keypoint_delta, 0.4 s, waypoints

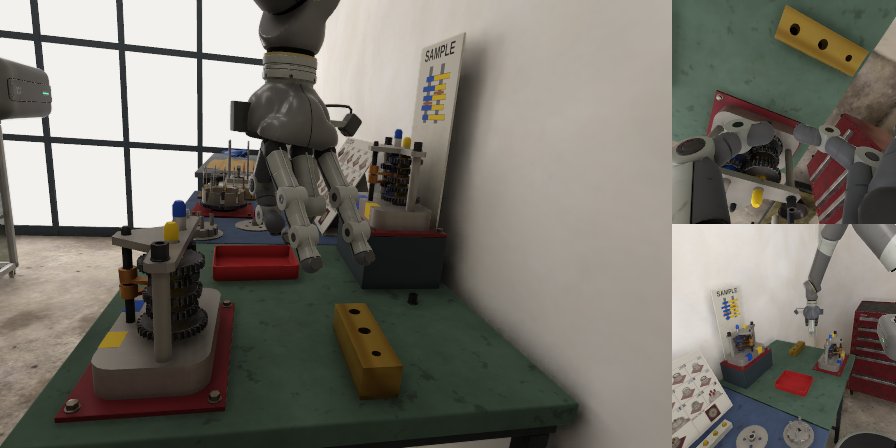R -54 139 468, 0 100 -1, 54 -1 -84, 20, tips 0 -23 158, 30 124 157, 0 21 160, -30 125 157. Base. Camera 300, 2 25 97, 100 -8 0

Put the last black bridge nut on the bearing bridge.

R573537562521499510480499488t500500500i500500500m500500500r500501499 B500500500
